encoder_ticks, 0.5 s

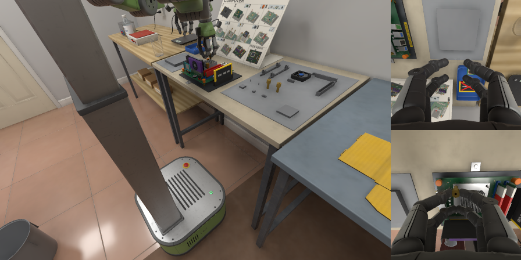R joints -46 16 39 40 141 117 -81, 433 175 873, -1 0 -100, -4 -100 0, 9, tips 18 -12 146, 18 13 146, -18 6 143, -18 -5 143. L joints 28 -11 67 54 125 142 5, 460 398 952, 0 0 -100, 4 100 0, 28, tips 18 22 146, 18 -22 147, -18 -23 147, -18 22 146. Torso joints 777. Base. Camera -132 -549 1193, 37 65 -66, 80 -59 -13
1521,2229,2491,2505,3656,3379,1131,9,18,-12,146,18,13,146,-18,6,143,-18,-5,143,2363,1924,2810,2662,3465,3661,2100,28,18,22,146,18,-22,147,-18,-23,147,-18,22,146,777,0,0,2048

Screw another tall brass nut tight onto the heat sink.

1517,2327,2355,2545,3654,3379,1913,0,19,0,141,18,-6,138,-18,-6,137,-18,7,138,2363,1923,2810,2662,3465,3662,2100,28,18,22,146,18,-21,147,-18,-23,147,-18,23,146,777,0,0,2048
